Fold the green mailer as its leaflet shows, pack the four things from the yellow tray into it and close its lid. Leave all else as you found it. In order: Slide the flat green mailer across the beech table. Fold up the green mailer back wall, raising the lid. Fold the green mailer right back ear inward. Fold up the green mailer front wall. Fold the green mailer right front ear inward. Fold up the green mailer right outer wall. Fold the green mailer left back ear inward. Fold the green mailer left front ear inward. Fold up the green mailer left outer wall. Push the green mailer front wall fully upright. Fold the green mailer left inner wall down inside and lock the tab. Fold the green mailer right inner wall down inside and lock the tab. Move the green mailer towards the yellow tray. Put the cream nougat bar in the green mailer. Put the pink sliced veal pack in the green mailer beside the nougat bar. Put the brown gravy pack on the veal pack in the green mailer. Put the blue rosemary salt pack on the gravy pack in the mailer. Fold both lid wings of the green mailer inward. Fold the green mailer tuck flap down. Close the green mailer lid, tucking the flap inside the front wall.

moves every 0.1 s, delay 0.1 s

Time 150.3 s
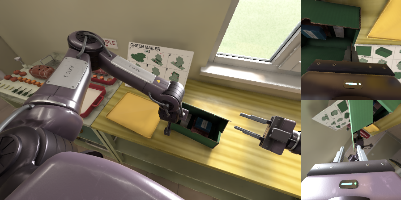C549 R577601311424519562463565434040e622555193 L534631345534574558412502548002e450548338 E530549

R479507509503500498500
R481506509503500499500
R488504505
R495501501
hold
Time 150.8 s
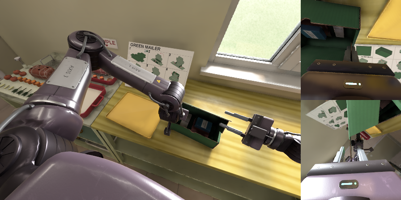C549 R568605315424518562465569437040e623556200 L534631345534574558412502548002e451548338 E530549

R499499499500500499460
hold
hold
hold
hold
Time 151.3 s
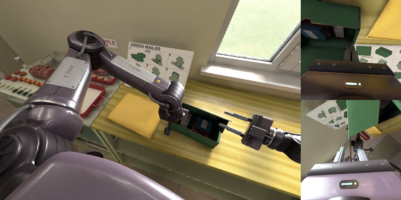C549 R568605315424518562465570437040e623556200 L534631345534574558412502548002e450548338 E530549

hold
hold
hold
hold
hold
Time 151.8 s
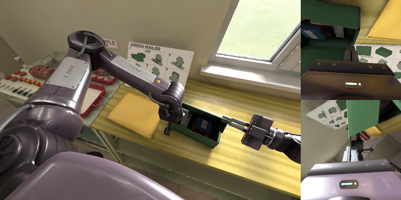C549 R568605315424518563465569437002e623556200 L534631345534574559412502548002e450548338 E530549

L499501500499500500500
L499501500499500500528
hold
hold
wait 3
L498498498500501501500
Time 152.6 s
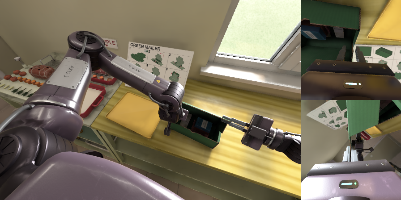C549 R568605315424518563465570437002e623556200 L534632345534574558412502548030e450548338 E530549

L495491490503506505500e504499501
L493483481506510509500e508500500
L492480479506512511500e510494499
R499500499501500499500 L490480481506513512500e508485498
R498501498506500496500 L486480488505514511500e495472496
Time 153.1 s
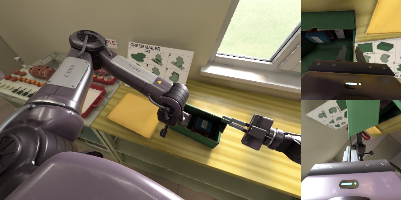C549 R568605315424518563465570438002e623556200 L531626338532574558420489559030e453546337 E530549

R497503497512500493500 L480481496502515511500e476466493
R497504497515500491500 L472484506499515510500e449480492
R497504497516500491500 L469485512496515509540e434495489
R497504498516500491500 L479482511495515509540
R498504498516500491500 L494478506495515509540
